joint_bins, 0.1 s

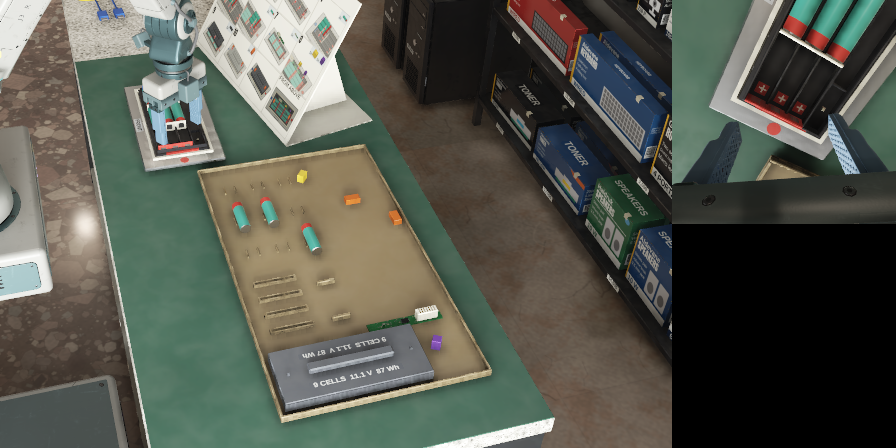R joints 6 30 36 125 -31 34 -71, 429 169 66, 1 1 -100, 84 55 1, 75. Torso joints 548. Base. Camera 219 -1300 1105, 25 71 -65, 95 -30 4

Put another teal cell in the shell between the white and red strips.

130 126 120 129 135 126 144 173 128 128 128 128
